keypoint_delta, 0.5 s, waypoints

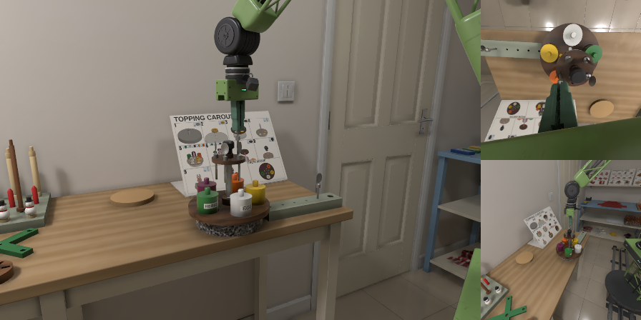R -7 128 857, 0 100 0, -74 0 -67, 3. Base. Camera 376, 0 23 97, 100 0 0

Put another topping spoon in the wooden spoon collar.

R500543500507499507492499494 B500500500
